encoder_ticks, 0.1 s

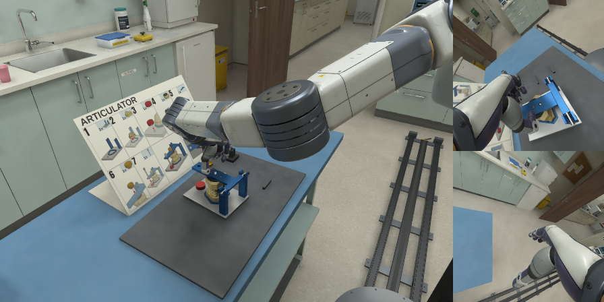R joints 106 15 -74 86 -111 99 -114, 582 2 538, 0 0 -100, 100 0 0, 96, tips 15 -12 123, 21 106 124, 4 106 125, -13 107 122, -28 104 102. L joints -35 71 19 82 116 -65 -85, 353 546 117, -4 -1 -100, -56 83 1, 27, tips 16 -17 107, 16 -76 108, 6 -44 73, -10 -41 64, -22 -40 58. Torso joints 876. Base. Camera -317 792 630, 78 -32 -54, -38 -92 0
3255,2223,1210,3031,785,3170,757,96,15,-12,123,21,106,124,4,106,125,-13,107,122,-28,104,102,1654,2859,2260,2978,3363,1308,1084,27,16,-17,107,16,-76,108,6,-44,73,-10,-41,64,-22,-40,58,876,0,0,2048

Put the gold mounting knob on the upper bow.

3255,2223,1210,3030,785,3170,756,96,15,-12,123,21,106,124,4,106,125,-13,107,122,-28,104,102,1682,2881,2220,3004,3352,1422,1233,27,16,-18,107,16,-76,108,6,-44,73,-10,-40,65,-22,-40,59,875,0,0,2048
